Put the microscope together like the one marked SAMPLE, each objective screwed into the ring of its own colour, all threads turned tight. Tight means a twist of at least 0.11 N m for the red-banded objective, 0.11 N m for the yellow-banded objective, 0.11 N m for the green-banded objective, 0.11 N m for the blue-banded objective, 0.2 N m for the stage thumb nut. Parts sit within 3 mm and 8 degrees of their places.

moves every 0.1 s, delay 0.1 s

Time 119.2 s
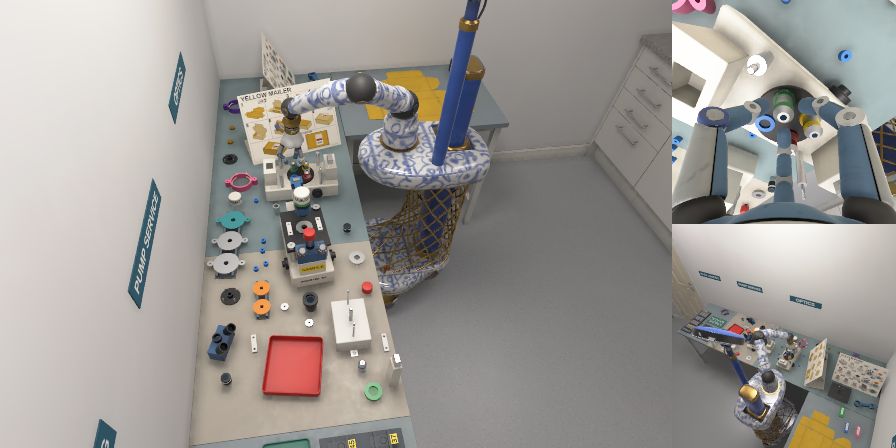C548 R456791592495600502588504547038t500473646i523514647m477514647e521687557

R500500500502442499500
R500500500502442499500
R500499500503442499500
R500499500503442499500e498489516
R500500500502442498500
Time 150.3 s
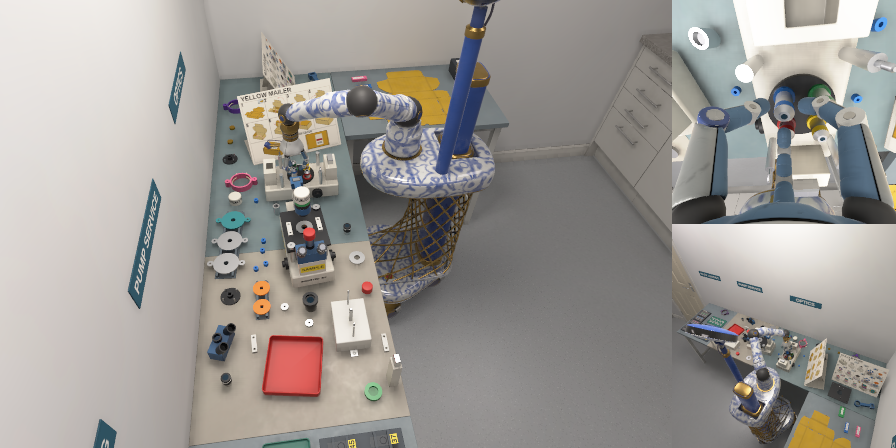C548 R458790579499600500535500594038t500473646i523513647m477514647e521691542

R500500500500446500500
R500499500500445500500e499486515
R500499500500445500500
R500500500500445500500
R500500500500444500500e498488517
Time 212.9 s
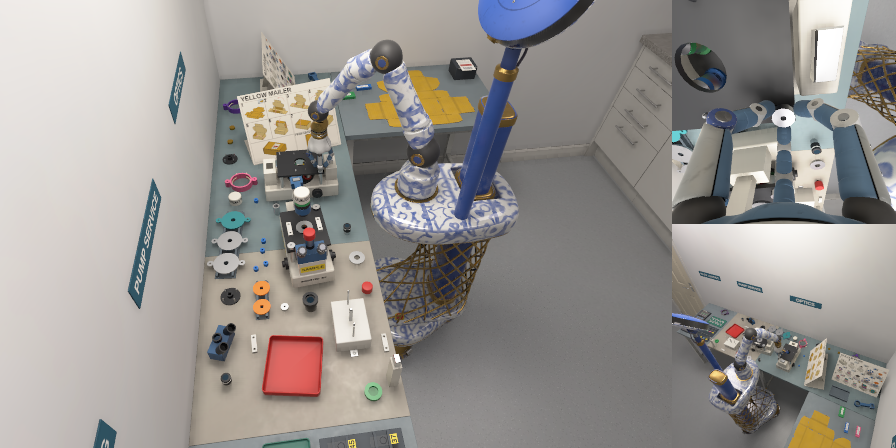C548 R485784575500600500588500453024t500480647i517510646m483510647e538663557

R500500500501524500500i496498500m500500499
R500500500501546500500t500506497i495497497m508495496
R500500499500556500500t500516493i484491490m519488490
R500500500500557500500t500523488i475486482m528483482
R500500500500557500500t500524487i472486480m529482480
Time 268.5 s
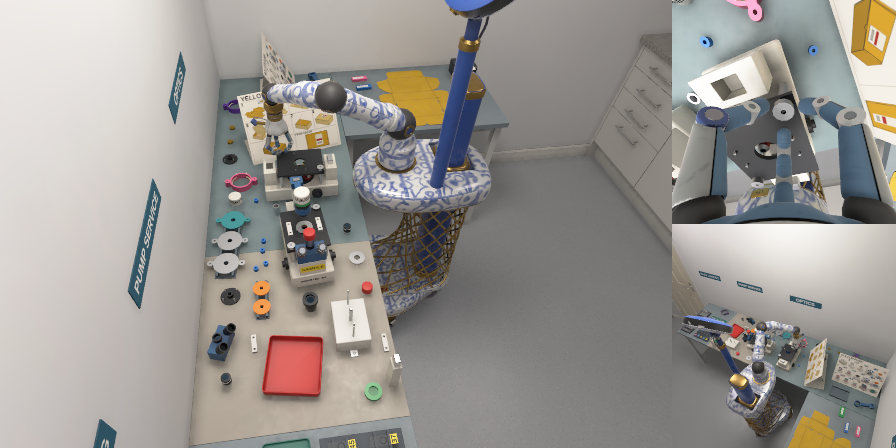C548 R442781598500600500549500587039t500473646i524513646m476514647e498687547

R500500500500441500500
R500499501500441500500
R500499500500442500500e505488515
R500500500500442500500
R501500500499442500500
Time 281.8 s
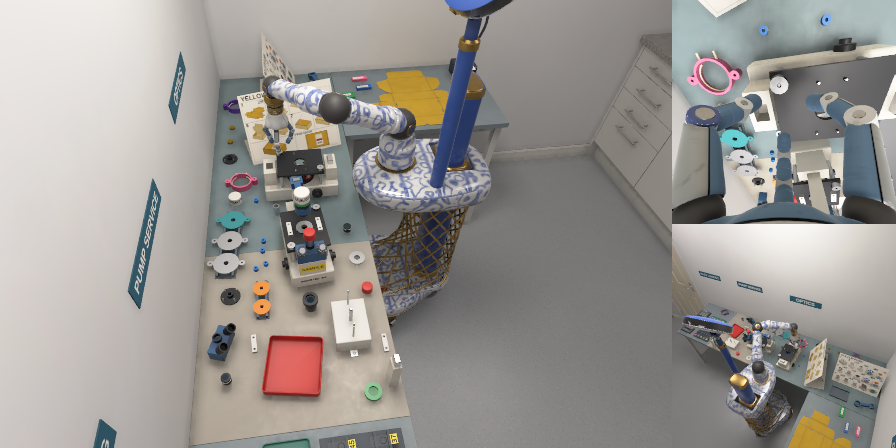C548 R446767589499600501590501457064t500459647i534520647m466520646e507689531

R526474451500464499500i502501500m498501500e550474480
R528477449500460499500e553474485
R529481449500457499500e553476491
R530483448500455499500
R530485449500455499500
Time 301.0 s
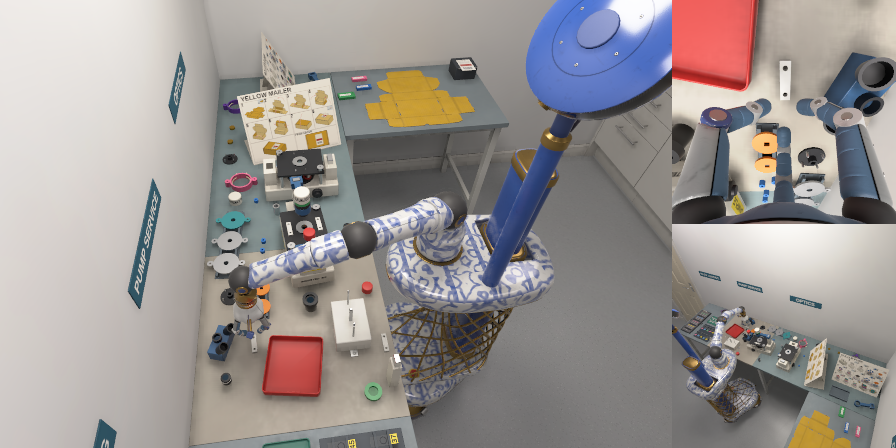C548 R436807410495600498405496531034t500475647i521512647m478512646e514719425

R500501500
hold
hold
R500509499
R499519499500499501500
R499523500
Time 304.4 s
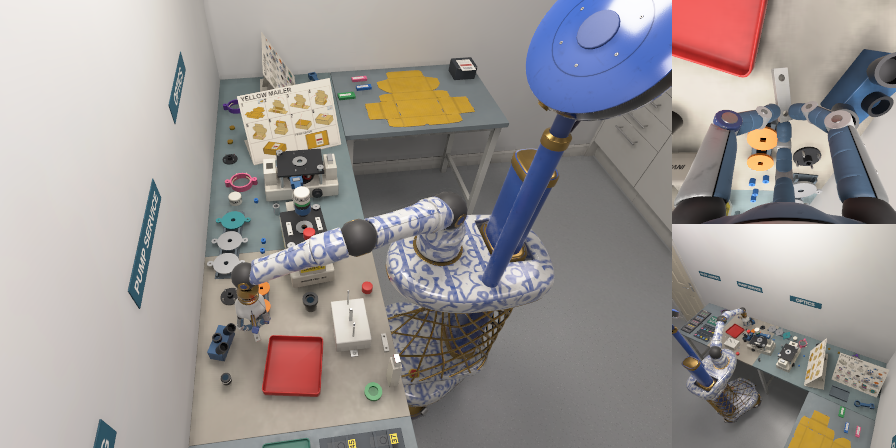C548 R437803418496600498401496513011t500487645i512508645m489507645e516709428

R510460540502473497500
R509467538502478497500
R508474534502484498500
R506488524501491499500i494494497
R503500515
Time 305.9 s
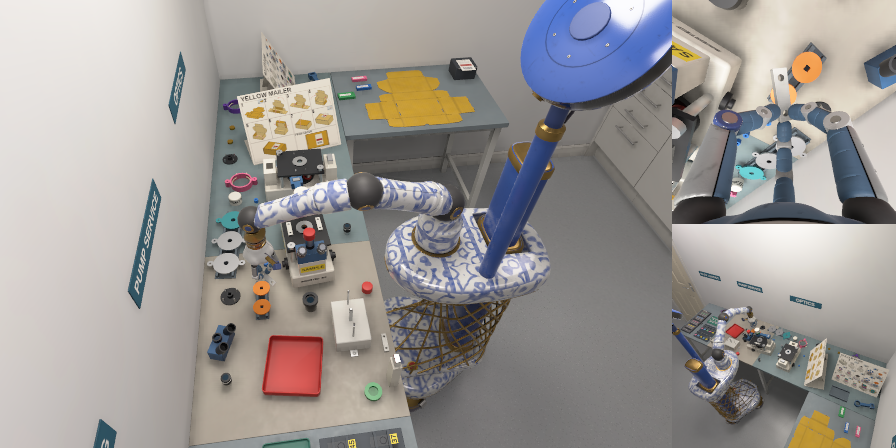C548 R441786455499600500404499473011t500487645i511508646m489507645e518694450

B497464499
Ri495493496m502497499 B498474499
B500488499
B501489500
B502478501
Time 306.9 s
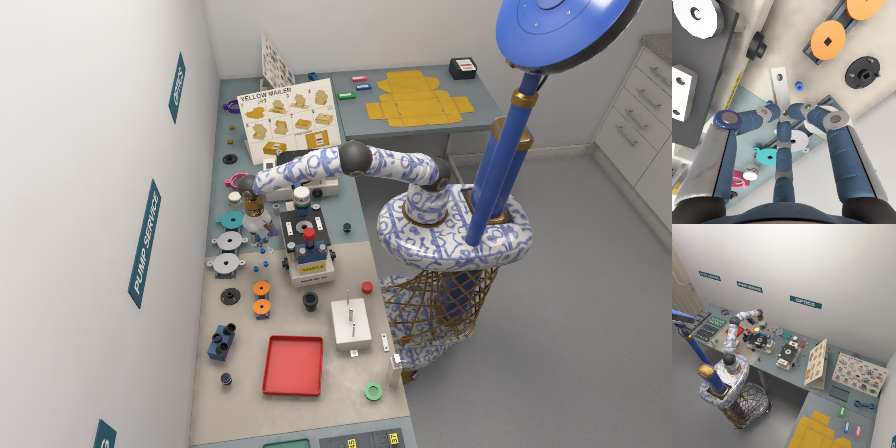C548 R437786482499600500404499473011t500487645i512507646m489507645e513694477

hold
hold
hold
hold
hold
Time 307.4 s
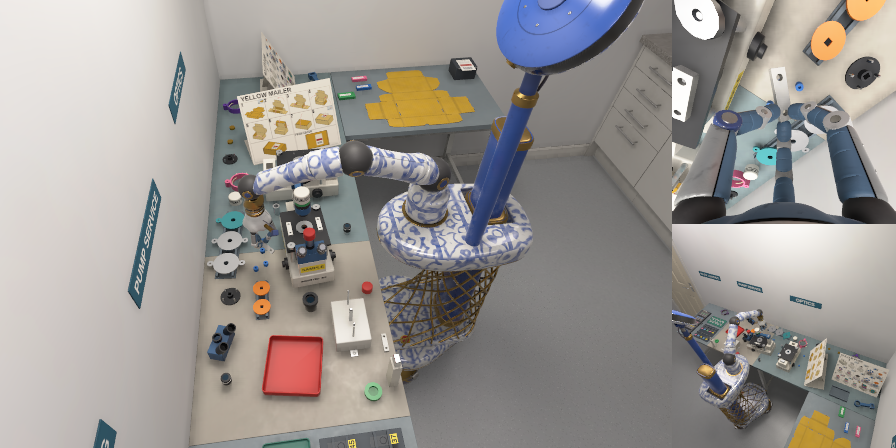C548 R437786481499600500404499473011t500487645i512507646m489507645e513694477

R500490500500496500500
R500480500500491500500
R500473500500486500500t500504499i493494495
R500472500500483500500
R500475501500486500500
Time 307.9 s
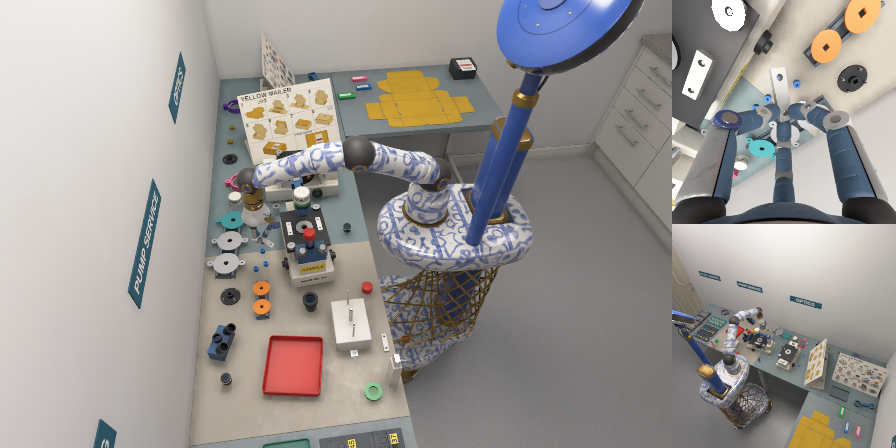C548 R437776481499600500411499455011t500486646i512507646m489506645e516689479

R500482501500492499500
R500491500
Ri494493495m501499499
hold
Ri495494496m500499500
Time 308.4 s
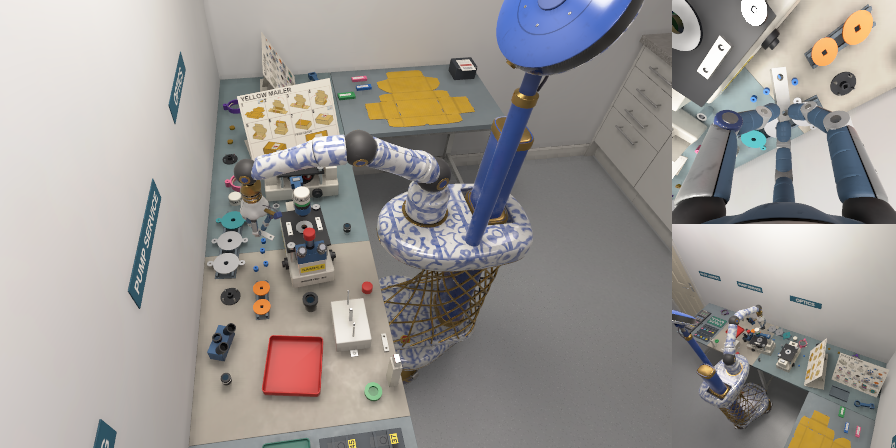C548 R437771481500600500414500449011t500486646i512507646m488506645e516688480

Rt500503498i496496497m499500500
hold
Rt500503499m499500500
R500500500
hold
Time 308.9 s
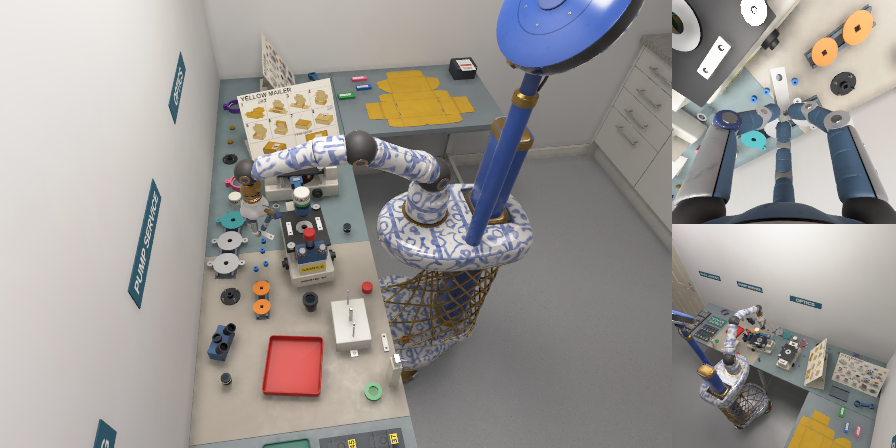C548 R437771481500600500414500449012t500486646i512507646m487507645e516688480

Rt500501500i497497498m501500500
hold
hold
B500496500
B498486500
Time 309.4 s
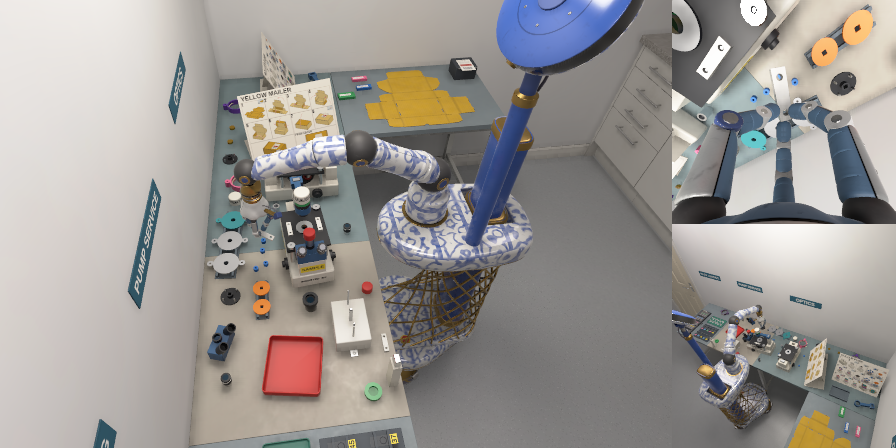C548 R437772481500600500414500449012t500486646i513507646m488507645e516688480

B497475500
B497471500
B497476500
B498488500
B501490500
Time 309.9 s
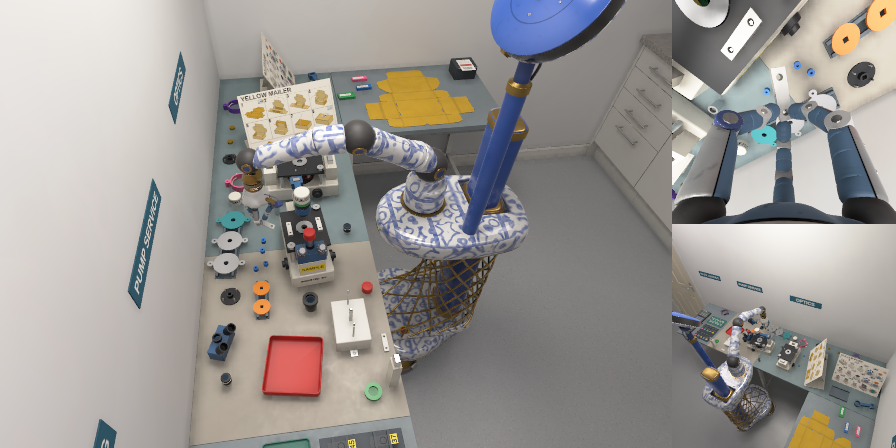C548 R437771494500600500414500449012t500486646i513507646m488507645e516688493

B504483500
B504478500
R500500503499500500500 B503484499
hold
hold
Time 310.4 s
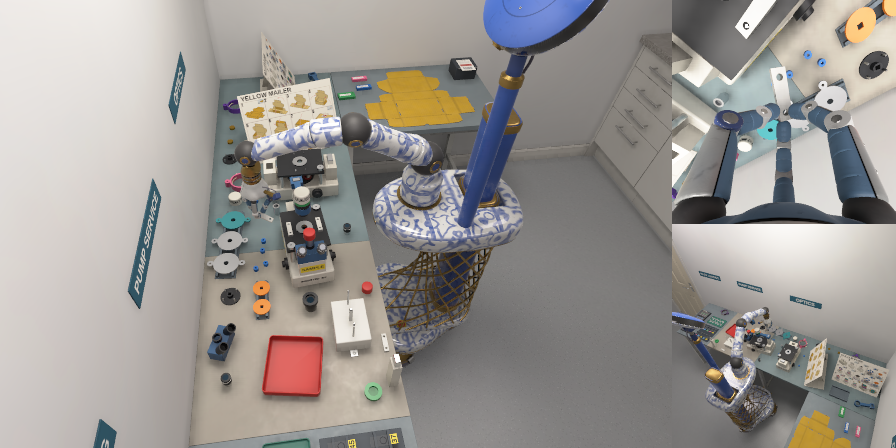C548 R435772501500600500414500449012t500486646i513507646m488507645e513688500

hold
hold
hold
hold
R502496511
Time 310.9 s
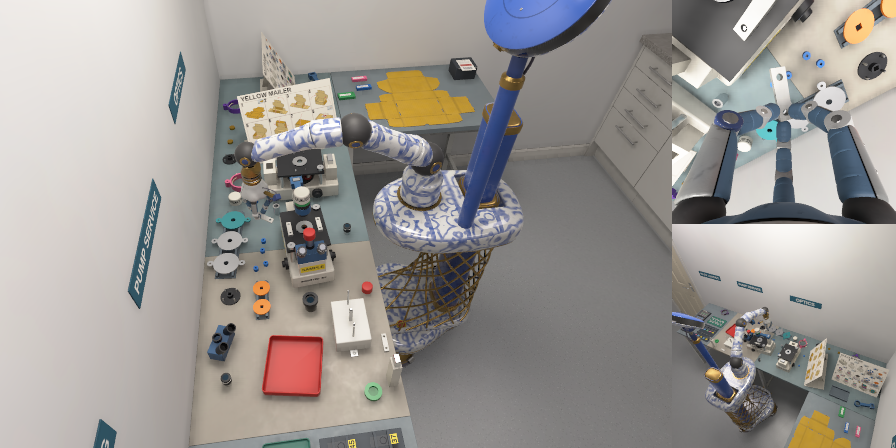C548 R435772500500600500414500449012t500486646i513507646m488507645e514688500

R504492525
R505487541498497498500
R507485552496494496500
R507483559494491494500
R508482562492490493500t500503498i496497498m501500499
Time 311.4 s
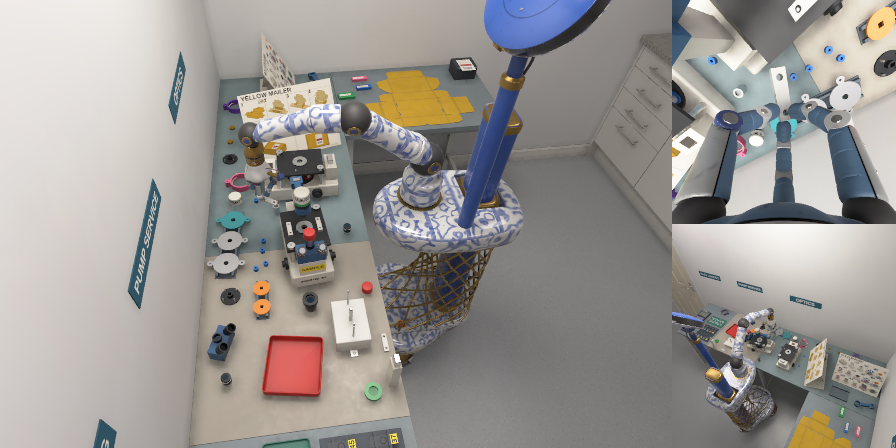C548 R438765523505600495419501442012t500486646i513507646m488507645e513683513

R508481562491489493500i495497497m502499499
R508482562490488492500t500504498
R509485563489487492500i494496497m503498499e483524546
R511489562489487493500t500504498i493495496m504498498
R515496561489488494500
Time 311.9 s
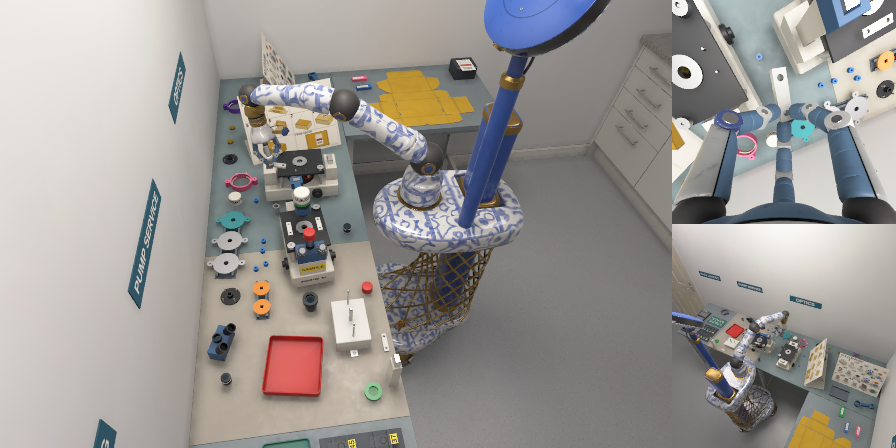C548 R443757553519596481432499426011t500487645i512508646m488507645e507689533

R519507558489489494500
R524526544490490495500
R526541528491492496500
R524544509494495497500
R518538497498497499500
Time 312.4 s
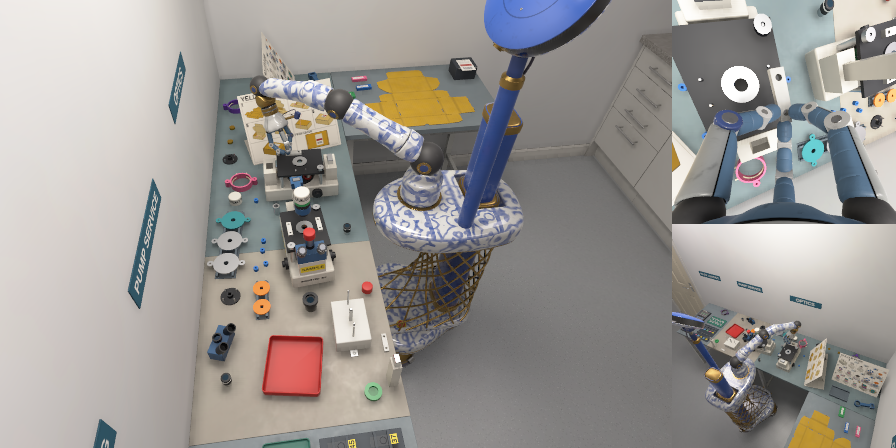C548 R456770576533589467447489416010t500487645i512508646m489507644e503702554

R512526494
R507514496
R503506498i493494496m502498499
hold
hold
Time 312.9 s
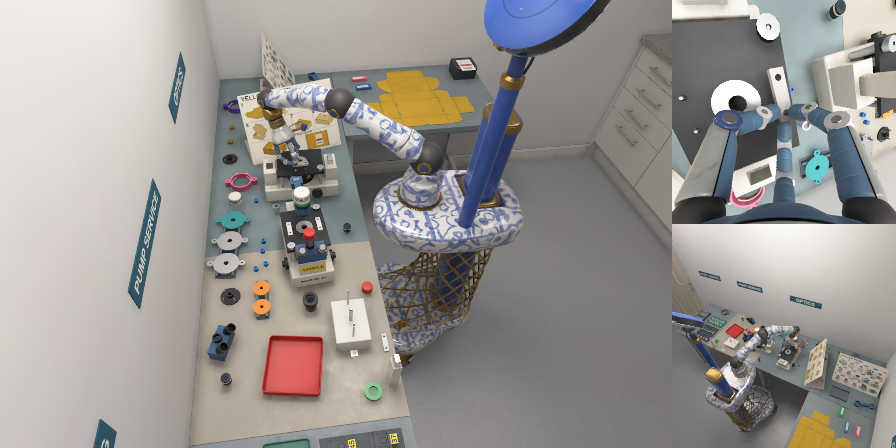C548 R459778574533589468448489415010t500487645i511508646m489507644e504699552

hold
hold
R498502501498501500500
R497505503495502499500
R498507503495502499500t501503499i495494496m500499500
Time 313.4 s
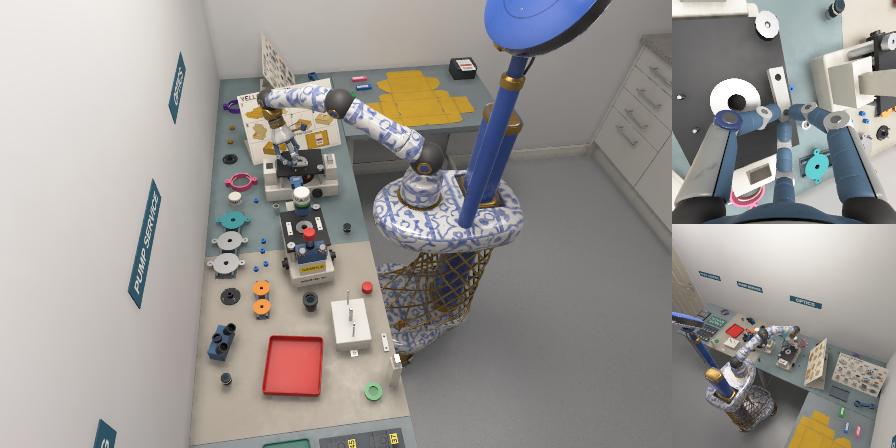C548 R459779574533588466447487416010t500487645i511508646m489507644e504700552

R499507501496501499500t501502500i496495497m498500501
R501507498
R501508498i499500500m501500500
R501509499t500501500i500501501m502499500
R501509500t500499502i504503504m499501502
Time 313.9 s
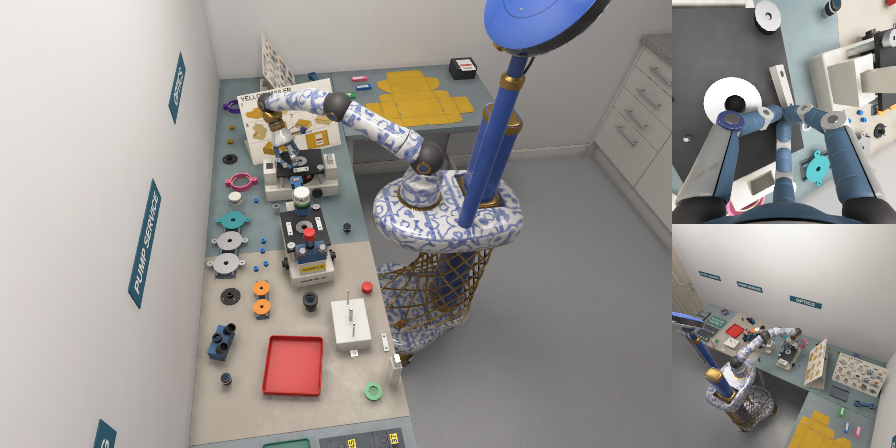C548 R459783574534586461446484418006t500489645i508504644m489506645e502706556

R501506500t500502502i500501503m501500502
Rt500503501i499500502m502499501
Rt500505500i496498500m502498501
Rt500505500i495497500m502498501
Rt500495500i502501500m497501501
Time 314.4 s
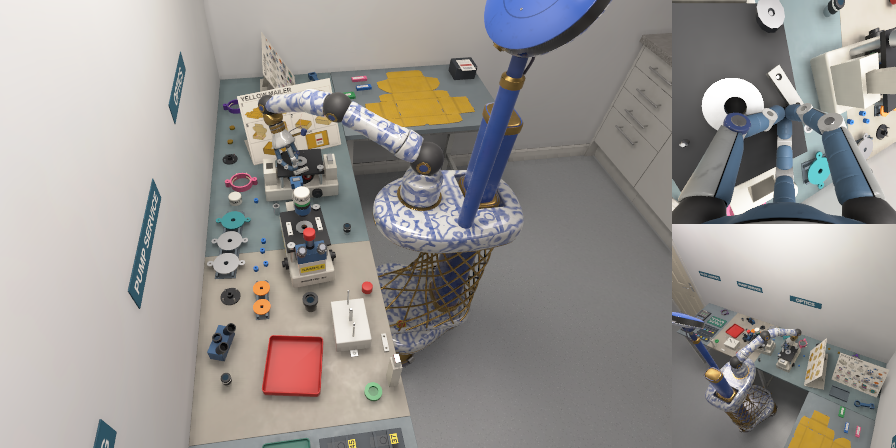C548 R459785574534586461446484418001t500493647i508505647m492505646e502706556

Rt500486500i508504500m491504501
Rt500478499i513507499m484508500
Rt500479499m482509501
Rt500483500m482508501
Rt500487501m484507502
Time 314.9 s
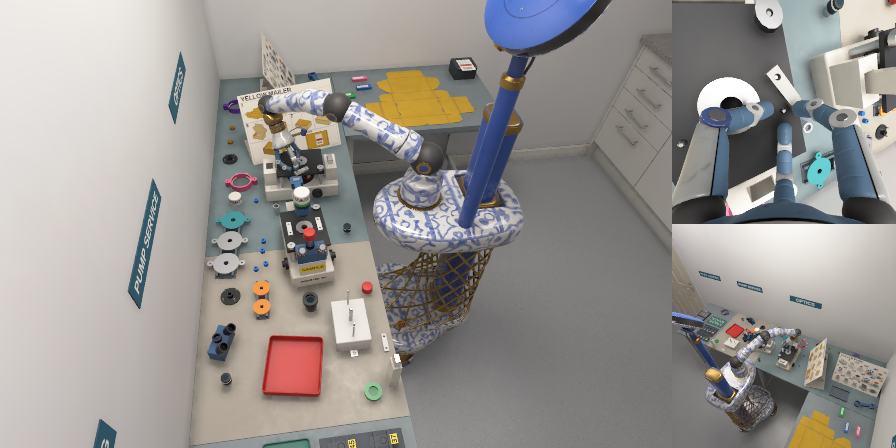C548 R459785574534586461446484418027t500477643i519511646m484510643e502706556

Rm485507503
Rt500489503m486506504
Rt500489504m486505505
Rt500489505m486505506
hold
Rt500490505m486505507
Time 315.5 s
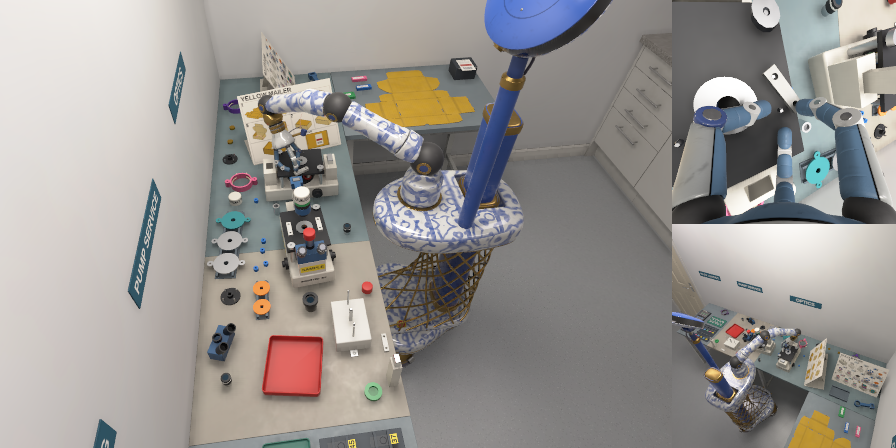C548 R459784573533586461446484418032t500475644i521512647m480512643e502706556

Rm485505507
Rt500490504
Rm484505506
hold
Rt500490503
Rm483505506
hold
Rm482505506
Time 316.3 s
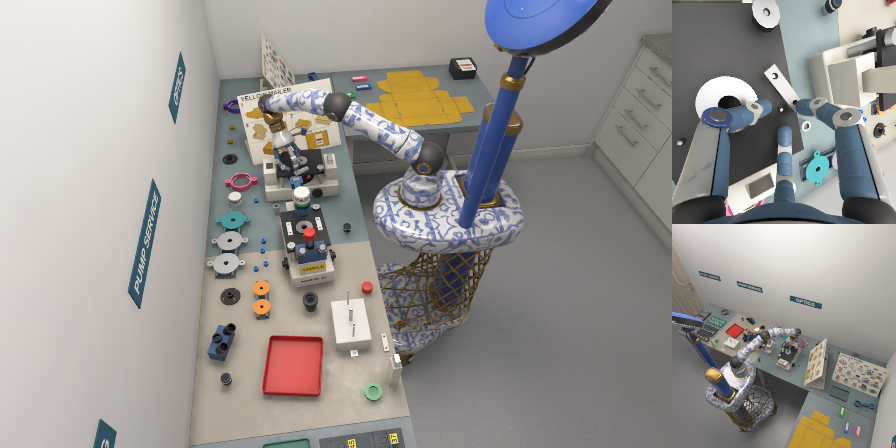C548 R459784574533586461446483418031t500476647i521512647m481512646e502705556

hold
R501504502
R501495501500500500500t500491502m481505505
R501486499502500501500
R506488499511500509500e513459473
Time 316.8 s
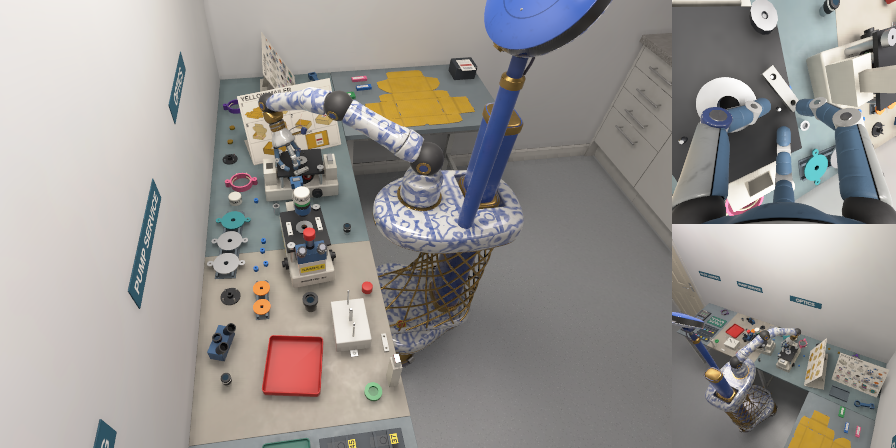C548 R459781573532587461445483418042t500472648i521512647m468515651e504702555

R513495498521500517500t500496501m503499499
R518498498525500520500t500497501m513496496
R517500499524499519500t500498500m515496495
R513501500519499514500t500507499i496498500m514495497
R506500499510500507500t500510498
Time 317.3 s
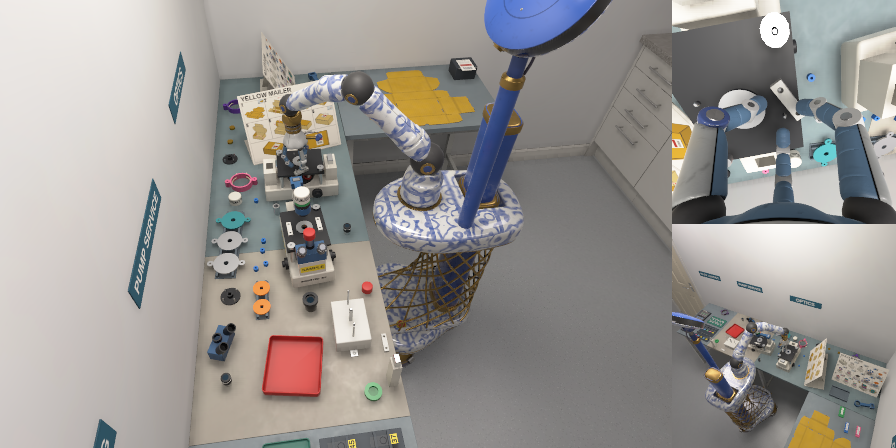C548 R465780574501600498448499414036t500471648i520512647m478512647e520674535

R501500499i496498500
Rt500507499i496497500m505497499
Rt500506500i496497500m505497500
Rt500505500i496497500m505497500
Rt500505500i495498500m505497500
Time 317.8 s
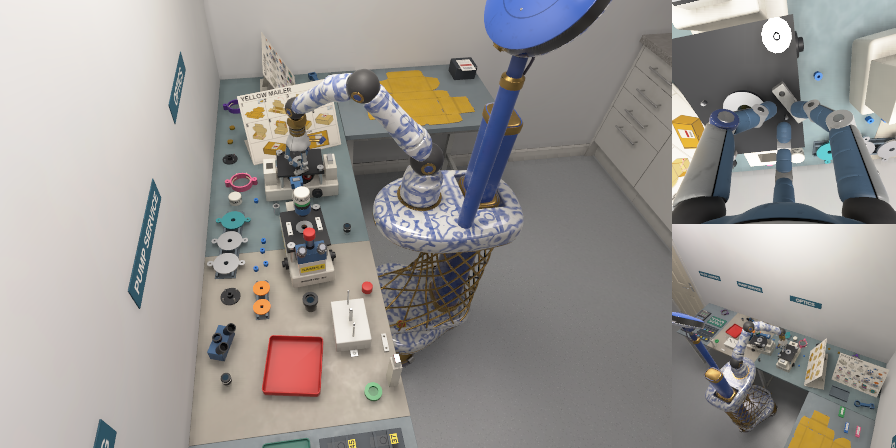C548 R465780573500600500448500414016t500484647i514508647m486508647e521673533

Rt500505500i495498500m505497500
Rt500505500i495498500m505497500
Rt500505500i495497500m505497500
Rt500505500i495497500m505497500
Rt500505500i495497500m505497500
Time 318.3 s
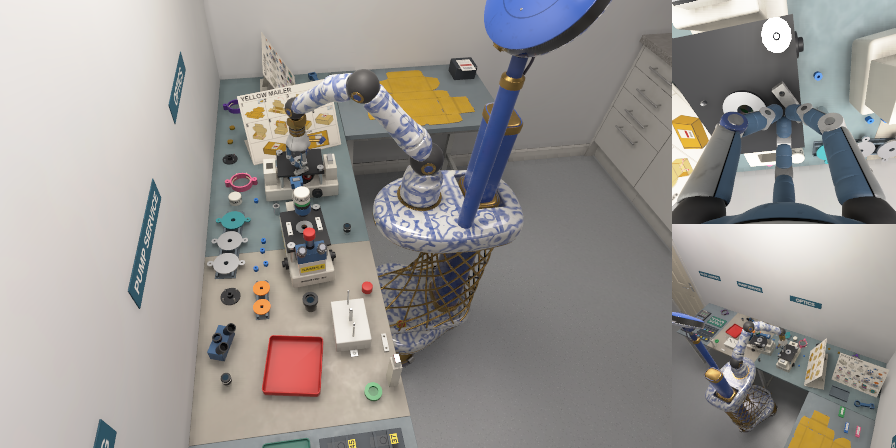C548 R465780573500600500448500414002t500491647i508505647m493504647e521673533

R500502500i497498499m502499499
R500506500t500505498i494496496m507496496
R500509500t500505497i493496496m508496496
R500510500
R501509500
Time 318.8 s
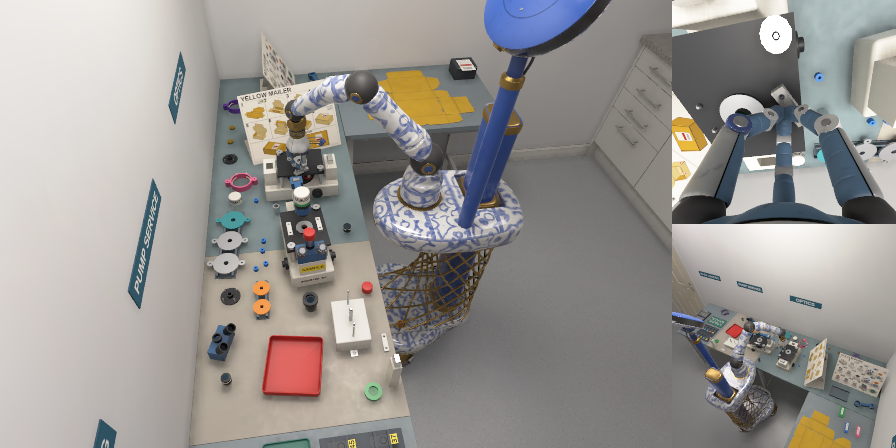C548 R465783573500600500448500414000t500492647i506503646m494503648e519674534

Rt500505498
Rt500517490i480488486m523487483
Rt500530479i466480468m537479464
Rt500538467i459476451m543476446
R500508500t500537468i460477453m543477447
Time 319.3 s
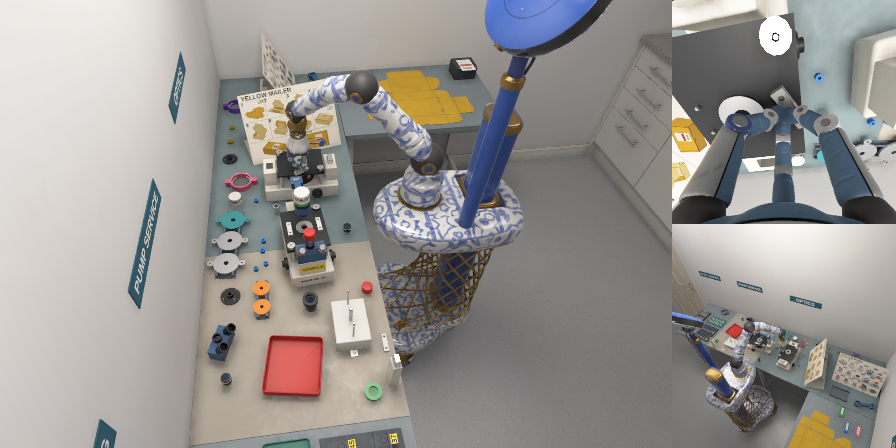C548 R465783574499600500448500414000t500493647i504502644m494502647e519674534

R500511500i461477454
R500513500i461477455m543477448
Rt500536469
Ri463477457
hold
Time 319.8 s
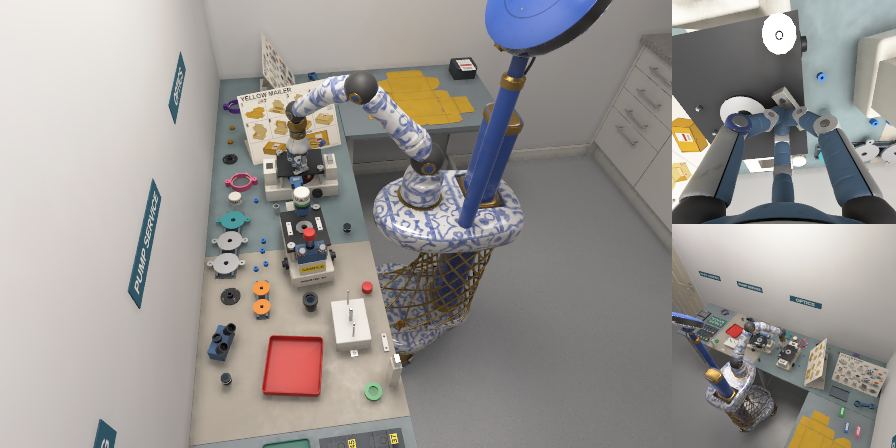C548 R465784574499600500448500415000t500494646i501502643m493501647e519675534

hold
R501500497
R500487497t500535470i464478458m543478449
R498470499t500520484i476485477m530485470
R498454500t500488498i507502498m500502493
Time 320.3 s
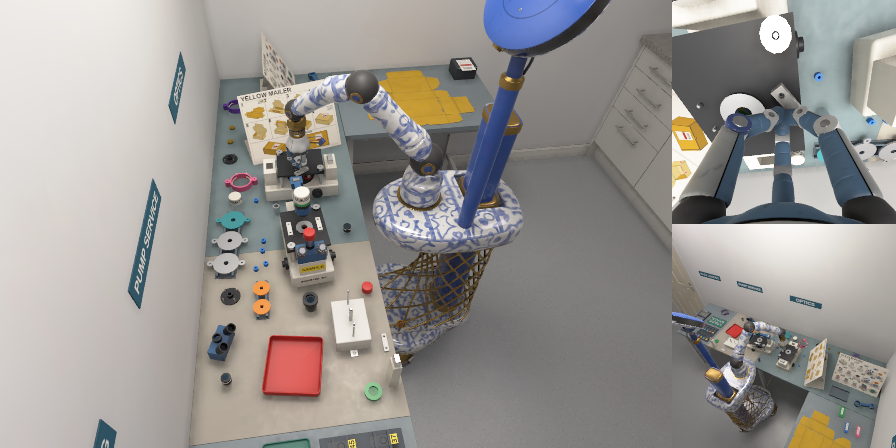C548 R465780573500600500448500414000t500494646i502503644m494501647e520674534

R498446497500498500500t500461501i538521503m466522500e519484492
R497441493500497500500t500463502i541523504m463525501
R500440486500495500500t500468502
R504441480500493499500
R508447470500492499500
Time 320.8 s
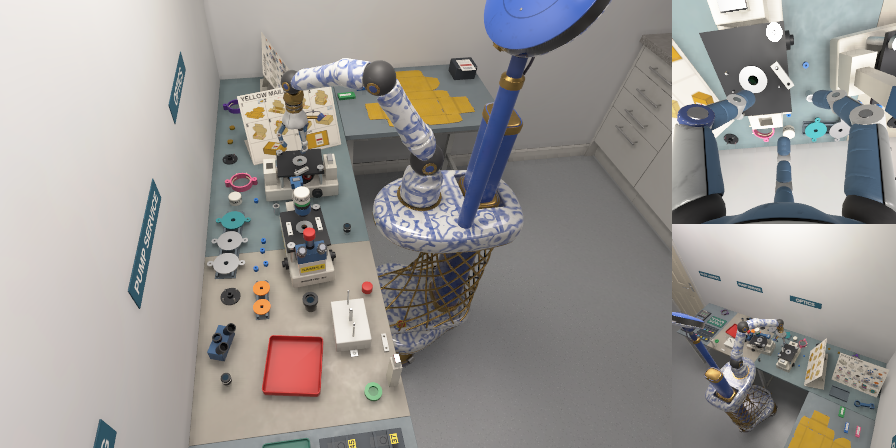C548 R465747568499600500455500411080t500451647i542524647m458524647e535663530

R512455460500491500500
R516464451499490500500
R518474447499490499500
R520485443500490499500
R521493441500489499500
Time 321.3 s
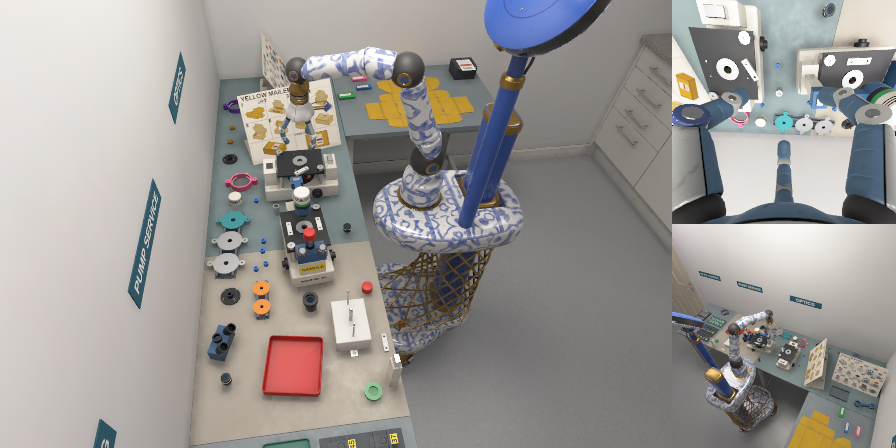C548 R474730542499600500471500404085t500450647i544525647m456525647e553656526

R522499440499488499500
R522504441499489499500
R523508440499489499500
R524510441499488500500
R524513443499488500500
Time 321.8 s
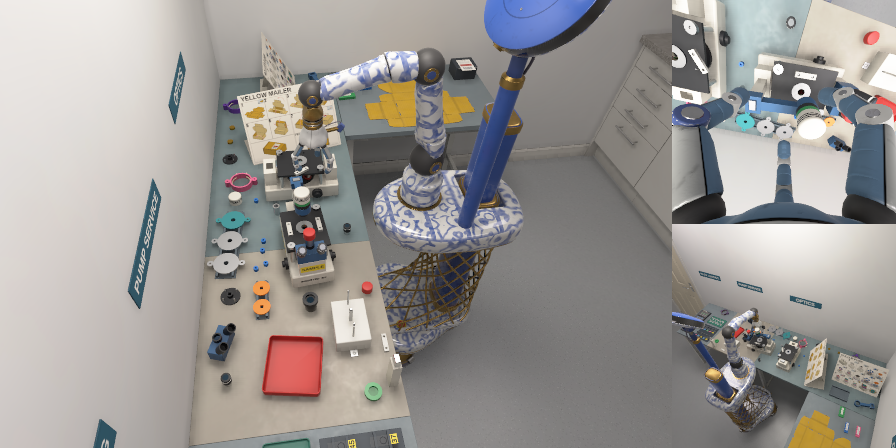C548 R485731513499600500489500401085t500450647i544525647m456525647e563654526

R524515444499489499500
R524516445499489499500
R525517445499488500500
R527519446499488500500
R527520448499489500500
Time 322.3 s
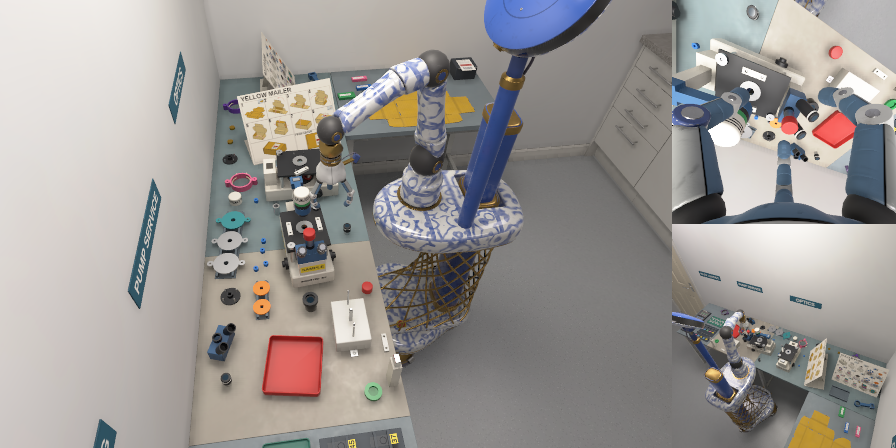C548 R500741480499600500513500401085t500450647i544525647m456525647e565653521

R528521448499489500500
R528521448499488499500
R529523449499488499500
R528524450499489500500
R529526451499489500500e493509469
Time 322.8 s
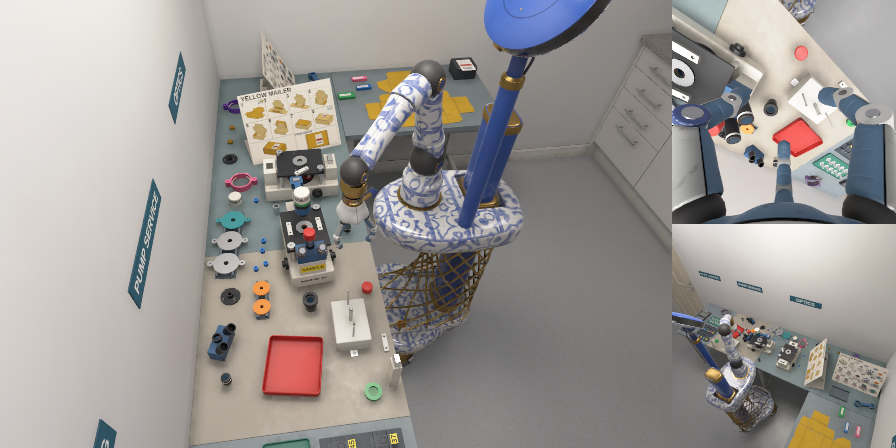C548 R514752455500600500532500405085t500450647i544525647m456525647e562655513

R529528452499489500500
R529530452499490500500
R528532454499490500500
R527535456499491500500
R527538457499491500500
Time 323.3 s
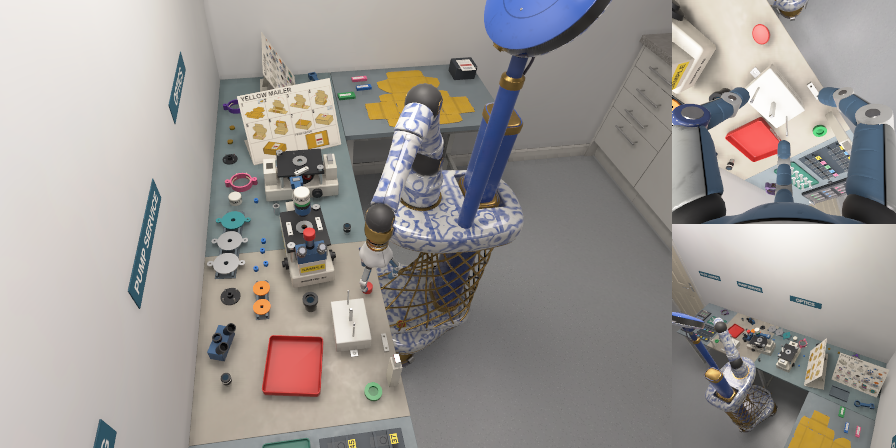C548 R530768429500600500550500413085t500450647i544525647m456525647e558662495

R525542460499492500500
R523545463499493500500
R520550469499495500500
R516551477499497500500
R510543486
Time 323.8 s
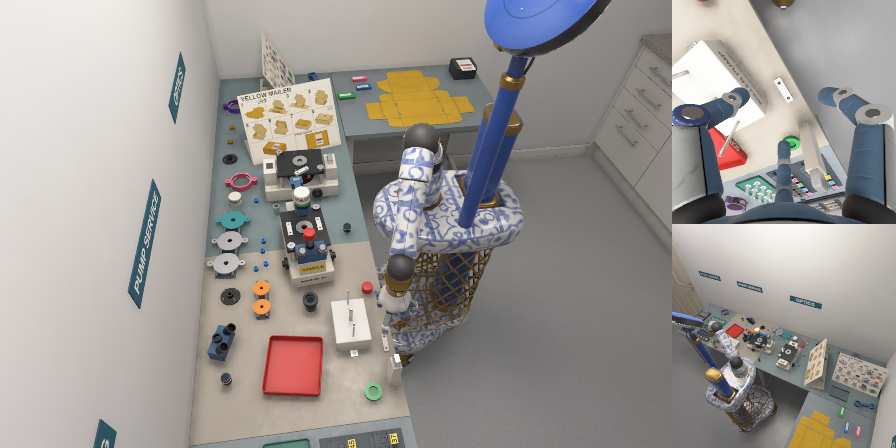C548 R543792410500600501560501420085t500450647i544525647m456525647e556677473

R505532493
R501521498
R500514500
R500511501
R500510501
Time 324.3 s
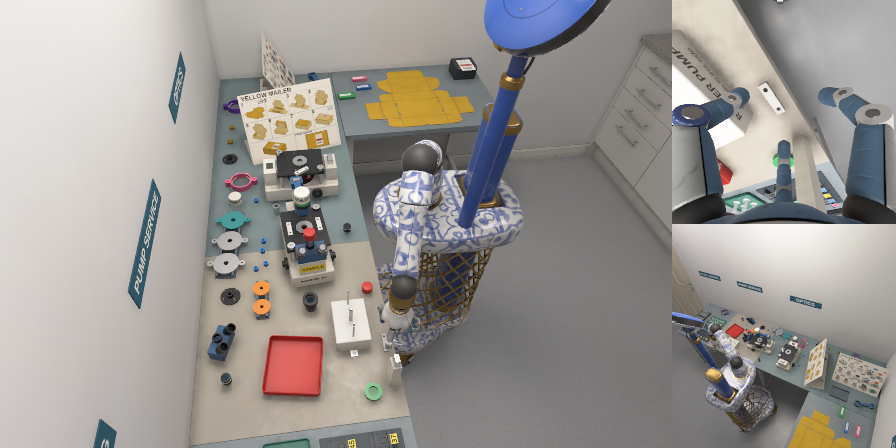C548 R545807407500600500561500420085t500450647i544525647m456525647e555687464

R500506500
R500502500
hold
hold
R500510500
R499520501
